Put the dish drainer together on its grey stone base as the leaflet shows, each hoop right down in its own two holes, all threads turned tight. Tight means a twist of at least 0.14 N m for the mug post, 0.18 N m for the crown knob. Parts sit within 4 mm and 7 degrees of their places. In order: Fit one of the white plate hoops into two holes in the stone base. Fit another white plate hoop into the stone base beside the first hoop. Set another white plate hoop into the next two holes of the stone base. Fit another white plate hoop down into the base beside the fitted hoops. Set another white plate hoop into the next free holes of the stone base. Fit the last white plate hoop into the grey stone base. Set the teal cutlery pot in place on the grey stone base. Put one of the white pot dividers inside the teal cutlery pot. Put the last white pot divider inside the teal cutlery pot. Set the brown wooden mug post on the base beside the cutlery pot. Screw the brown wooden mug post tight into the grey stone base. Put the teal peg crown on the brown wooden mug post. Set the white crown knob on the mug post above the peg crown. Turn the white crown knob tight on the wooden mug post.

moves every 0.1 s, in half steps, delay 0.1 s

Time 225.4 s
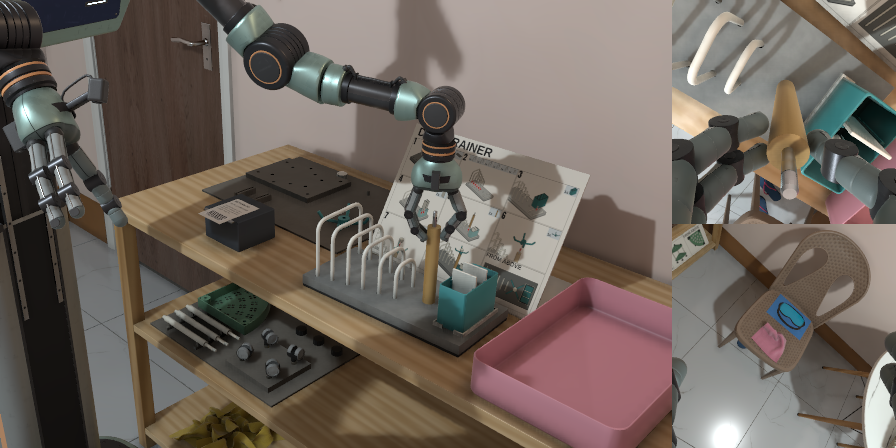C526 R432595450548576456490455411126t500425646i512574647m488574647e353608495 L545662579500600500598500482024t500523646i512481646m488484646e472589608

Lt500502499
Lt500499500
L498498500500492500500
L498498500500456500500
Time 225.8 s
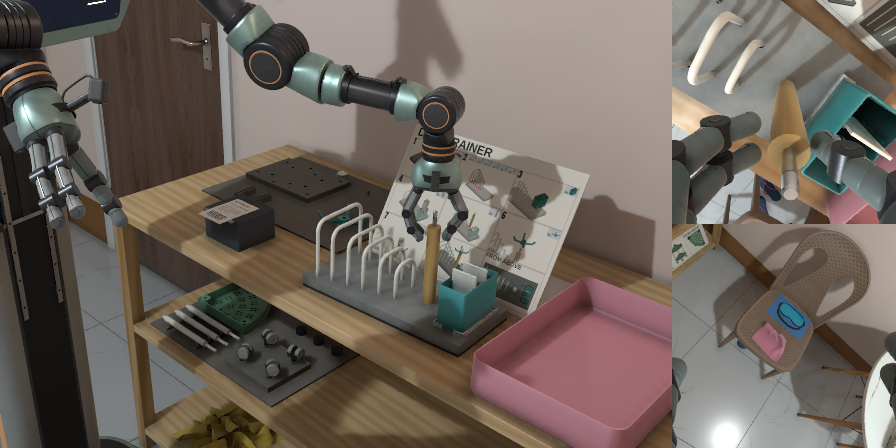C526 R432595450548576456490455411126t500425646i512574647m488574647e353608495 L545663579500600500598500482032t500526645i512477646m488477646e472589608

L498498502500416500500
L496498502500394500500
L498496502500392500500
L498498502500390500500
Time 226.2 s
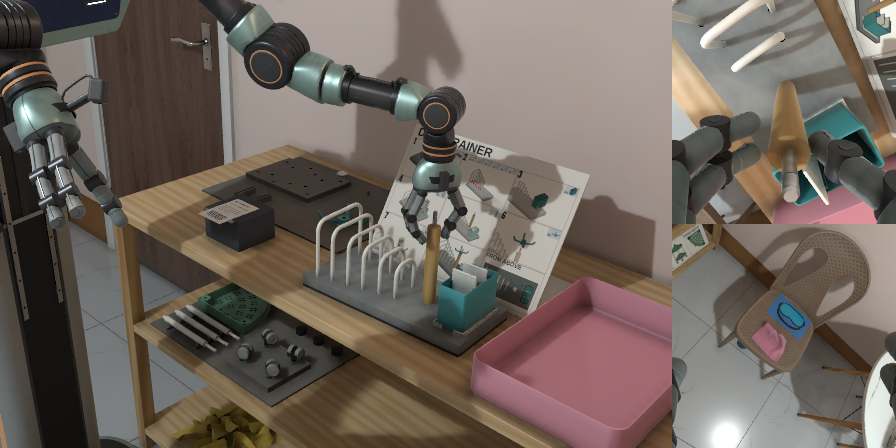C526 R432595450548576456490455411126t500425646i512574647m488574647e353608495 L545663579500600500594500533031t500524645i512477646m488477646e472588608

L498498502500390500500
L496498502500390500500
L496496502500390500500
L498496502500390500500
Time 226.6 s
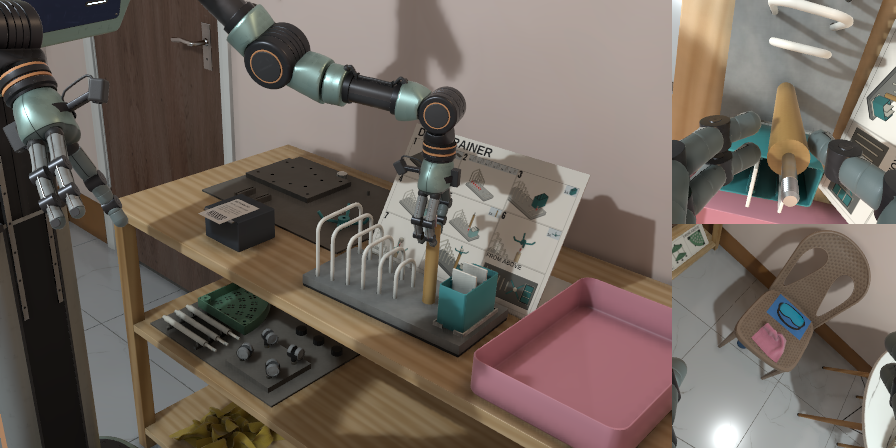C526 R432595450548576456490455411126t500425646i512574647m488574647e353608495 L545663579500600500541500591031t500524645i512477646m488477646e472588608

L498498502500390500500
L498498500500392500500
L496498500500392500500
L498496500500392500500
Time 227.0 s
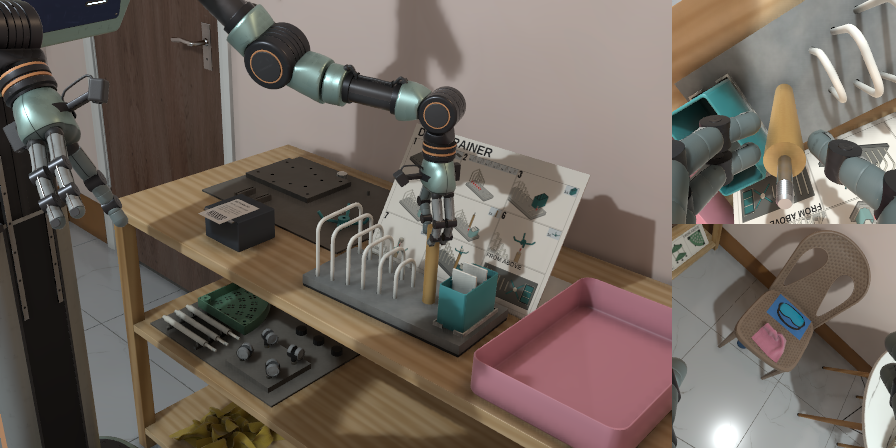C526 R432595450548576456490455411126t500425646i512574647m488574647e353608495 L545663579500600500463500593031t500524645i512477646m488477646e472588608

L496498502500390500500
L498496502500388500500
L498498502500390500500
L498496502500392498500
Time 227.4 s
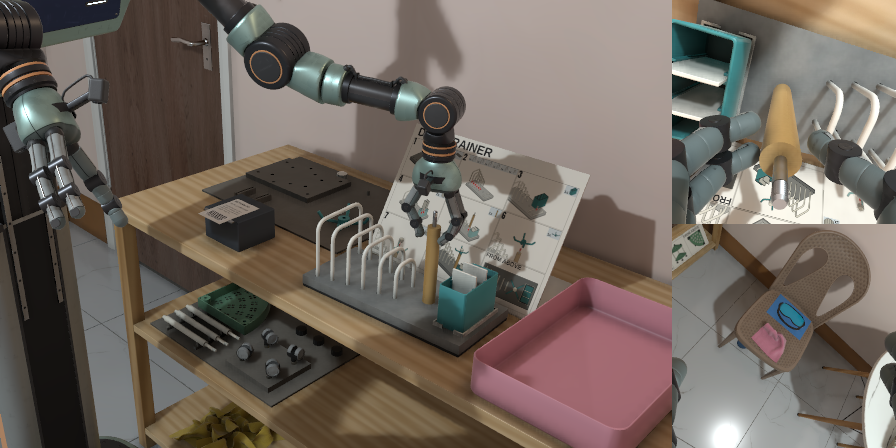C526 R432595450548576456490455411126t500425646i512574647m488574647e353608495 L544663579500600500407500538031t500524645i512477646m488477646e472588608

L496498502500392498500
L496498500500390500500
L498498500500390500500
L498496500500392500500
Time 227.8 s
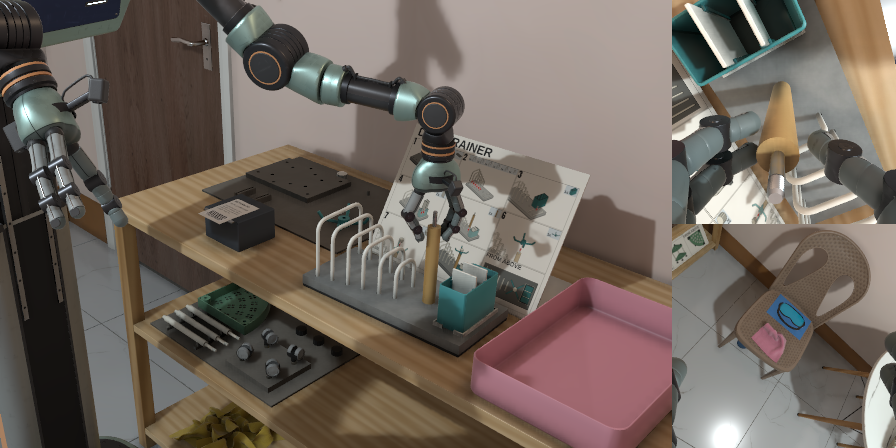C526 R432595450548576456490455411126t500425646i512574647m488574647e353608495 L544663579500600500409500459031t500524645i512477646m488477646e471589608

L498496500500392500500
L498496502500390500500
L498498502500392500500
L498498502500390498500
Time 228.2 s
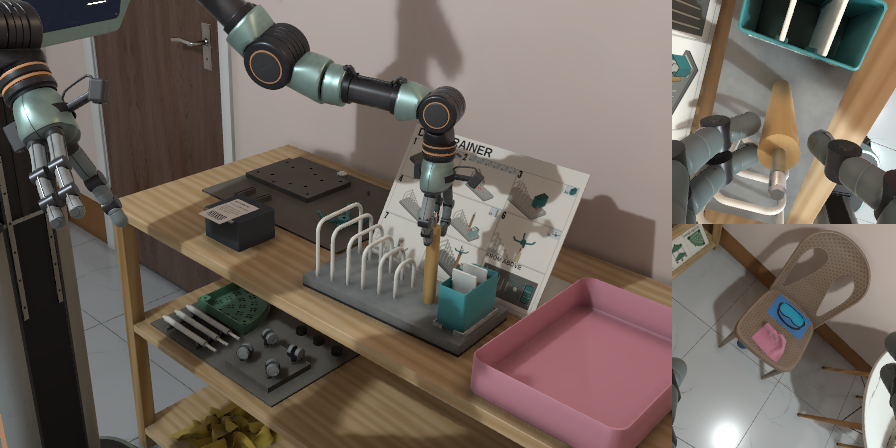C526 R432595450548576456490455411126t500425646i512574647m488574647e353608495 L545662579500600500466500406031t500524645i512477646m488477646e472588608

L498498500500398498500
L496498500500434500500
hold
hold
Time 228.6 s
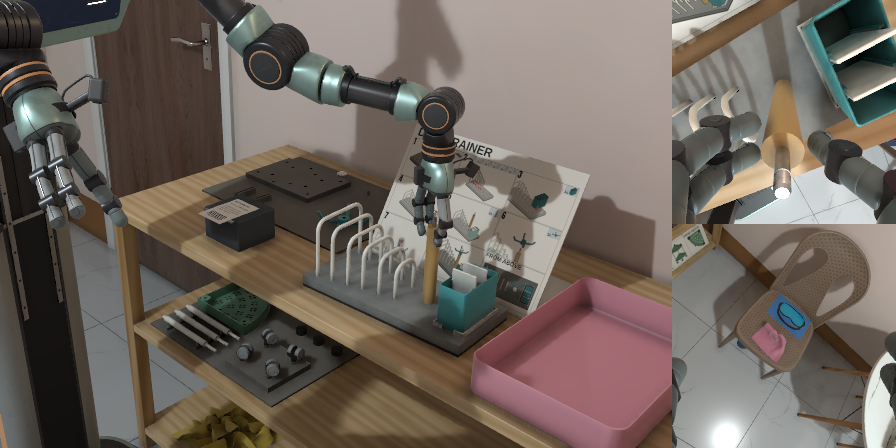C526 R432595450548576456490455411126t500425646i512574647m488574647e353608495 L545663579500600500532500405031t500524645i512477646m488477646e472589608

Lt500497500i500504500m500503500
Lt500496500m500504500
Lt500496500i500504500m500504500
Lt500496500i500505500m500504500
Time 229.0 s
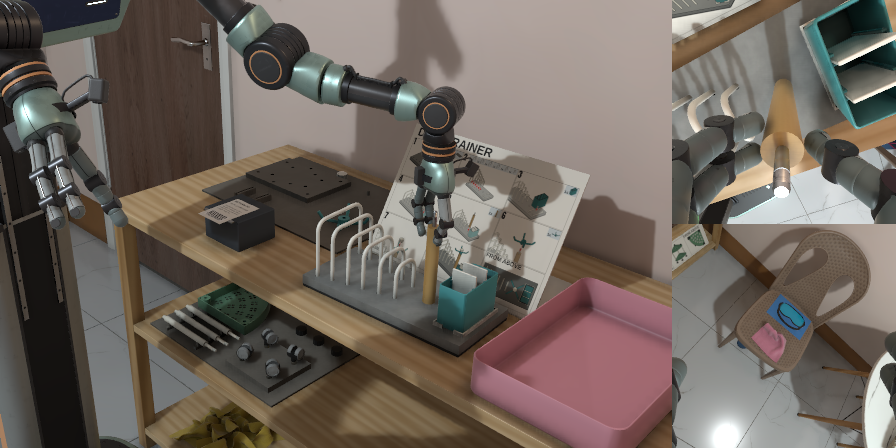C526 R432595450548576456490455411126t500425646i512574647m488574647e353608495 L545663579500600500534500406025t500522645i512480646m488480646e472589608

Lt500496500m500504500
Lt500496500i500501500m500504500
Lt500501500i500499500m500504500
Lm500504500
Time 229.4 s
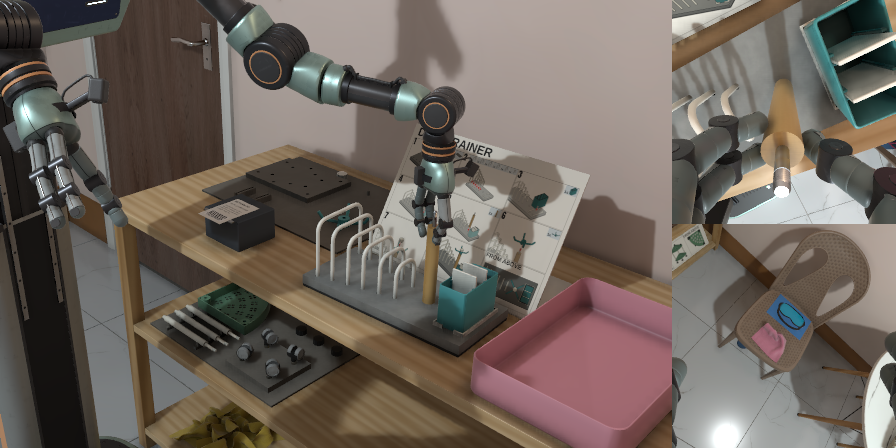C526 R432595450548576456490455411126t500425646i512574647m488574647e353608495 L545663579500600500533500406019t500518645i512481647m488484646e472589608

Lm500504500
Lm500504500
Lm500505500
Lt500496499i500504499m500502499
Lt500492498i500506498m500504498
Lt500495498i500504498m500502498
L498496502500506500500t500495498i500504498m500504498
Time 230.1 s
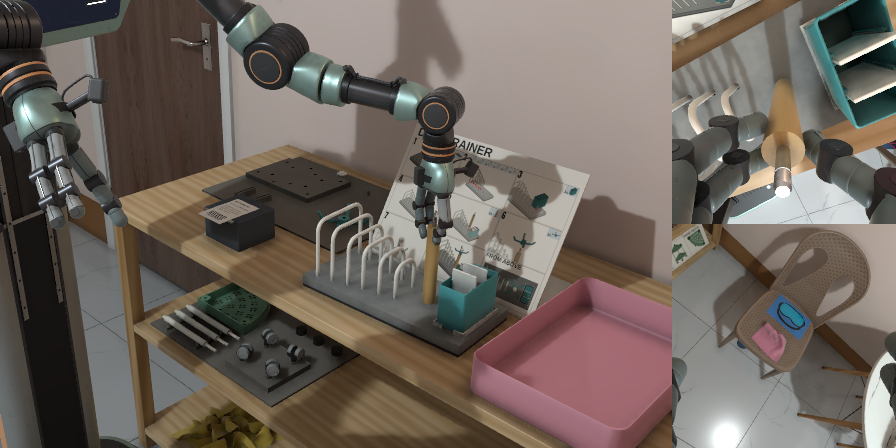C526 R432595450548576456490455411126t500425646i512574647m488574647e353608495 L545663579500600500533500406016t500518645i512482646m488488646e472589608

L498496502500544500500t500495498i500505498
L498496502500584500500t500494498i500506498m500505498
R496498502 L498496502500606500500
L498496500500608500500
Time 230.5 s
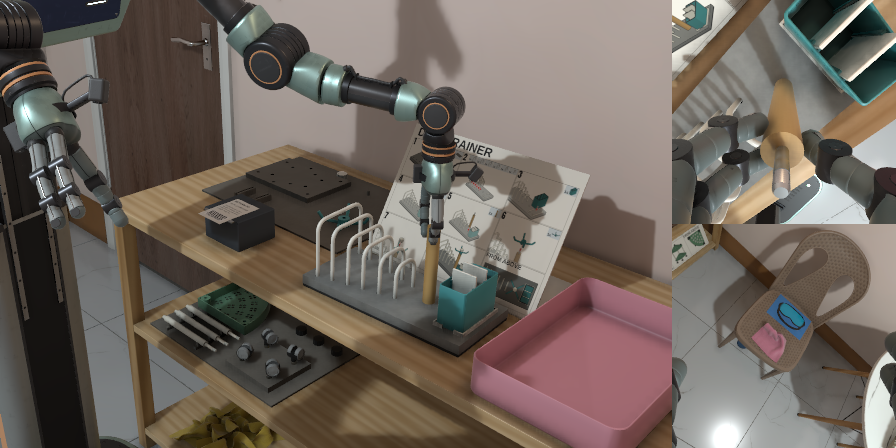C526 R432594450548576456490455411126t500425646i512574647m488574647e353608495 L544663579500600500493500400016t500518645i512482646m488488646e472589608

L498496500500610500500
L498496498498610500500t500493498i500507498m500506498
L498496498498610500500t500492497i500508498m500507498
L498496496498608500500t500491497i500509498m500508497
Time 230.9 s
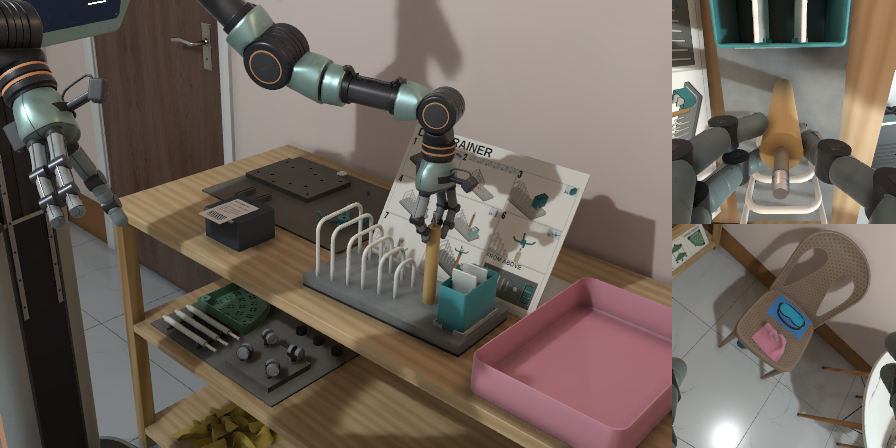C526 R432594450548576456490455411126t500425646i512574647m488574647e352608495 L544663579500600500423500436015t500517645i512482646m488488646e472589608

L498496496500610500500
L497496494500610500500
L495496493498610500500
L495498493498612502500
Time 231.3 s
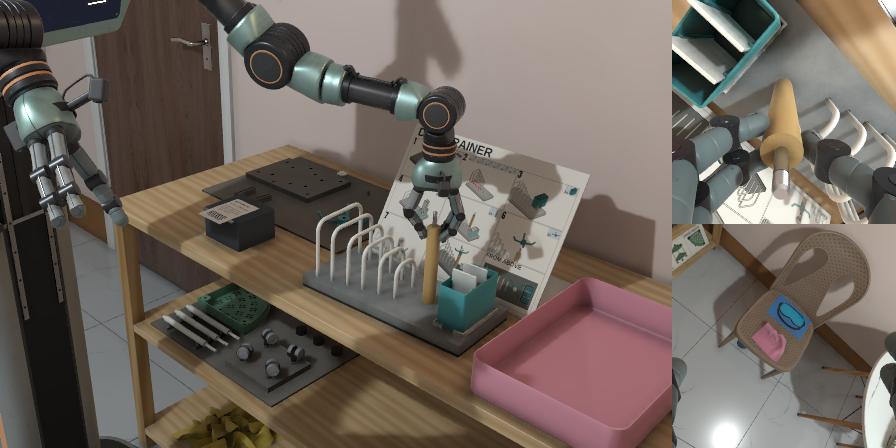C526 R432594450548576456490455411126t500425646i512574647m488574647e353608495 L545663580500600500401500510015t500517645i512483646m488489646e472588608

L495498493500612502500
L493496493500610500500
L491498493500610500500
L491498493500610502500
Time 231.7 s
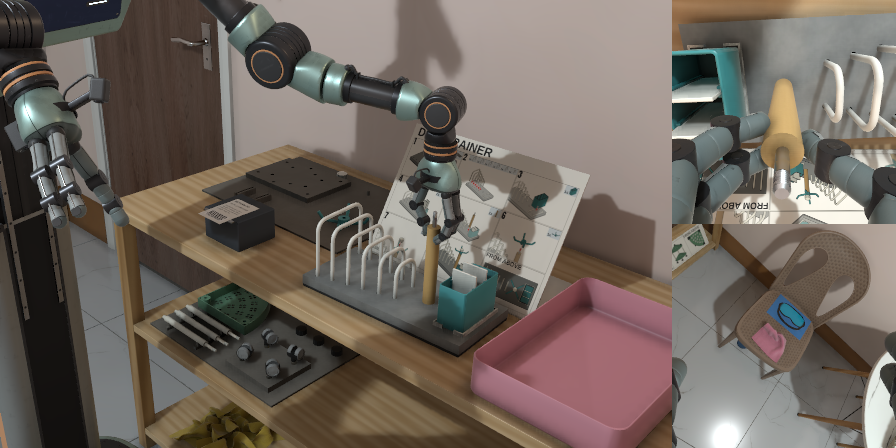C526 R432595450548576456490455411126t500425646i512574647m488574647e353608495 L546663580501600500439500579015t500517645i512483646m488489646e472588608

L489498493500612502500
L489498495500612502500
L486498496500608502500
L486498496500608502500
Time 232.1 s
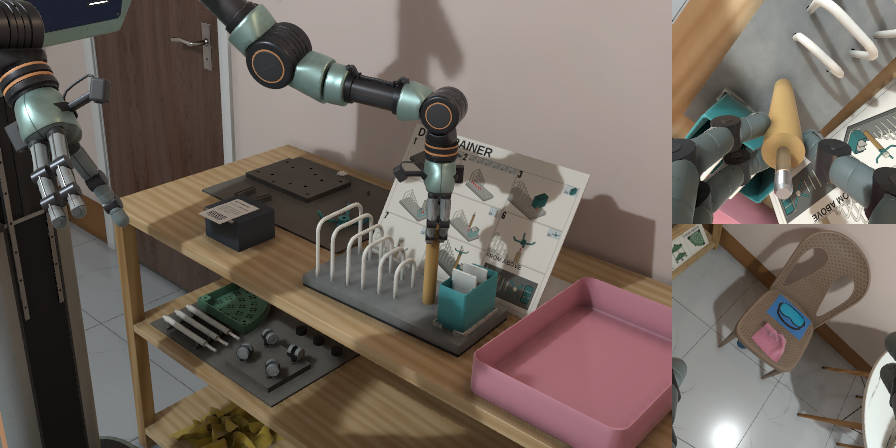C526 R432595450548576456490455411126t500425646i512574647m488574647e352608495 L546663579500600500516500599015t500518645i512483646m488489646e472588608

L486498498500608502500t500490496m500506498
L488498499500608502500
L488498501502608502500
L488498501502610500500
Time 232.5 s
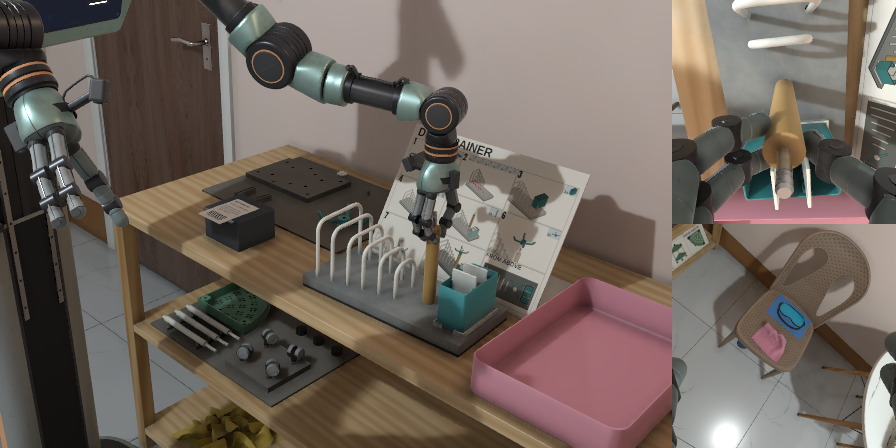C526 R432595450548576456490455411126t500425646i512574647m488574647e352608495 L546663578500600500582500558015t500518645i512484646m488490646e472588608

L490498503500610500500
L492498503500604502500
L492498503502564502500
hold
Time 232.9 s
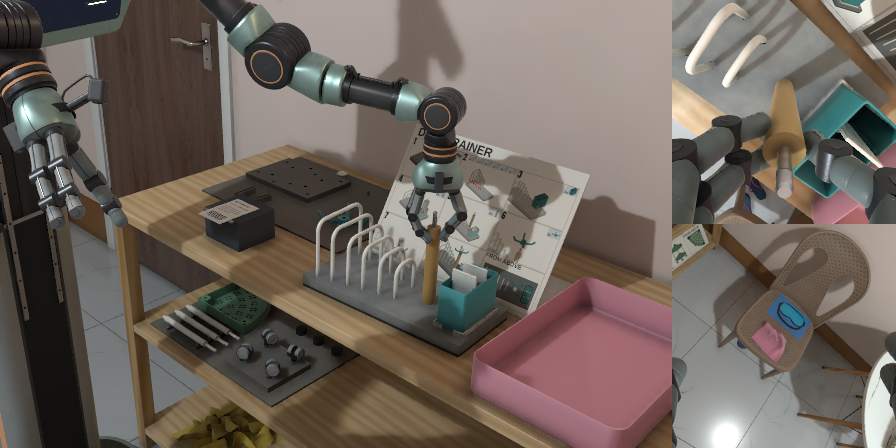C526 R432595450548576456490455411126t500425646i512574647m488574647e352608495 L545663578500600500599500486015t500518645i512484646m488490646e472588608

L494498503500504500500
hold
hold
Lt500492497i500505498m500504498
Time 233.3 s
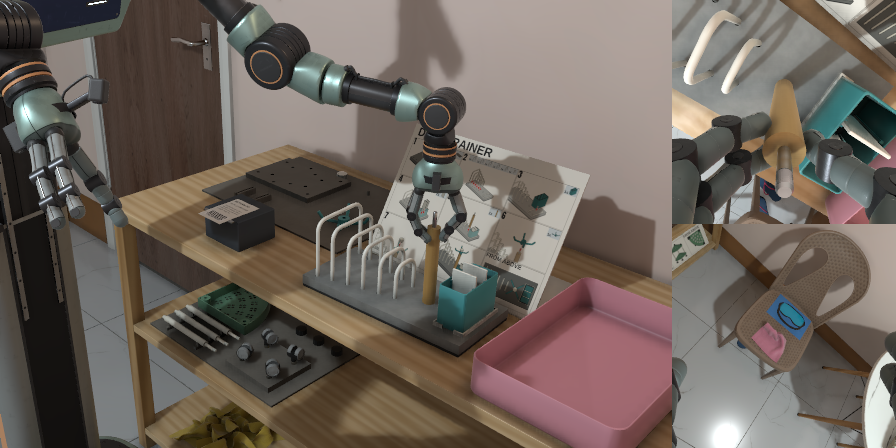C526 R432595450548576456490455411126t500425646i512574647m488574647e352608495 L545663578500600500598500481016t500519645i512483646m488489646e472588608

Lt500497499i500502499m500501499
Lt500501500i500499500m500499500
Lt500502500i500498500m500498500
Lt500503500i500496500m500496500
Lt500504500i500495500m500495500
Lt500505500i500495500m500489500
Lt500505500
